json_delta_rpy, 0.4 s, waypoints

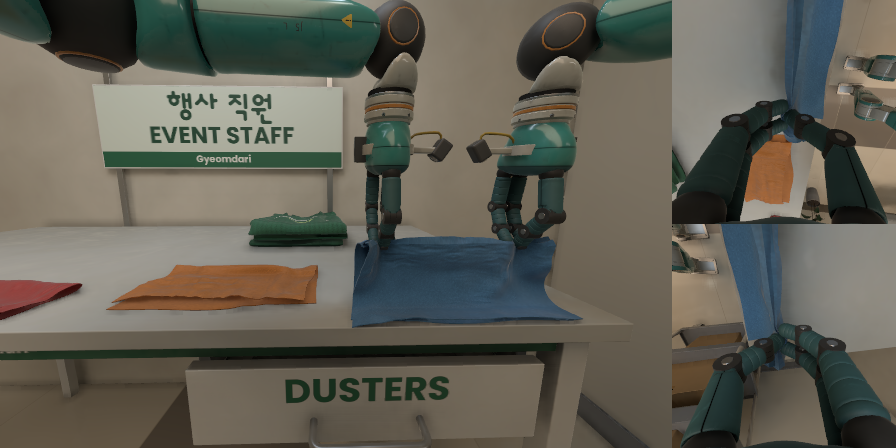R 500 -258 894, 9 0 -100, 100 1 9, 0, tips 0 -8 144, 12 2 147, -12 2 146. L 497 -66 894, 9 0 -100, -100 -1 -9, 0, tips 0 8 145, 12 -3 147, -12 -2 146. Base. Head 0 9. Camera 187 0 959, 99 0 -15, 0 -100 0

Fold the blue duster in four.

{"right": {"position": {"x": 2.1, "y": 0.1, "z": -1.6}, "rotation": {"roll": 0.0, "pitch": -0.3, "yaw": 0.0}, "thumb": {"thumb_x": 0.0, "thumb_y": 23.5, "thumb_z": -14.0}, "index": {"index_x": 0.0, "index_y": -20.6, "index_z": -11.4}, "middle": {"middle_x": 0.0, "middle_y": -19.9, "middle_z": -11.2}}, "left": {"position": {"x": 1.9, "y": 0.0, "z": -1.4}, "rotation": {"roll": 0.0, "pitch": -0.1, "yaw": 0.0}, "thumb": {"thumb_x": 0.0, "thumb_y": -24.7, "thumb_z": -14.5}, "index": {"index_x": 0.0, "index_y": 20.9, "index_z": -11.8}, "middle": {"middle_x": 0.0, "middle_y": 19.0, "middle_z": -10.4}}, "base": {"forward": 0.0, "left": -0.1, "turn_left": 0.0}, "head": {"pan": -0.1, "tilt": 0.0}}
